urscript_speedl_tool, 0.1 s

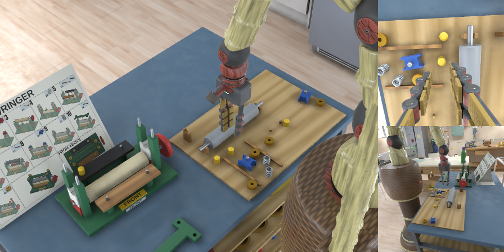R 86 1124 1093, 0 100 -1, -70 1 72, 28. Base. Camera 2110, -3 71 70, 100 4 0

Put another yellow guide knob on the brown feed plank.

speedl(in_tool([0.009, -0.006, 0.105, 0.00, 0.00, 0.00]), a=5)
rq_move(201)
set_base([0.000, 0.000, 0.00])
